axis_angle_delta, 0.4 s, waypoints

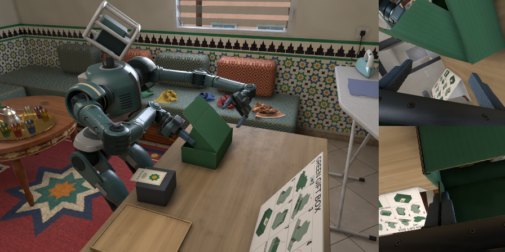R 457 -101 111, 85 -2 -53, 1 100 -1, 2. L 563 133 134, -20 -94 -28, 60 11 -79, 103. Base. Camera 837 -1051 725, -34 82 -47, 93 37 -2

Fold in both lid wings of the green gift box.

right position: 0.0 0.0 0.0; rotation: 0.79 -0.59 0.14 0.4; gripper: 0.0
left position: -0.5 -6.3 -1.3; rotation: -0.72 0.34 -0.60 0.4
base: 0.0 0.0 0.0
